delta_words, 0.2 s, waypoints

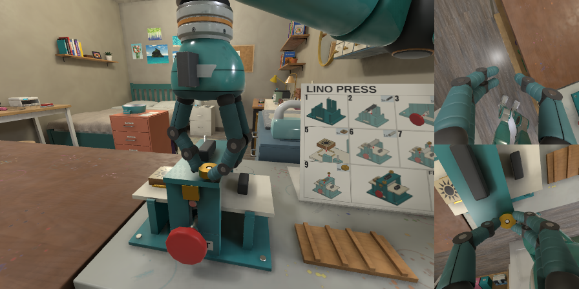R -12 106 229, 0 100 0, 90 0 -43, 17, tips 0 -18 145, 12 18 146, -12 14 146. L -402 50 37, -34 91 24, 58 0 82, 27, tips 0 22 146, 12 -21 147, -12 -21 147. Base. Head -31 19. Camera 269, 0 32 95, 100 0 0

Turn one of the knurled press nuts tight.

R right 1 up 1 away 2 cw 12 close 15t500534480i500469484m500474487 L right 0 close 1t500499500i500500500m500500500 B500500500 E501500
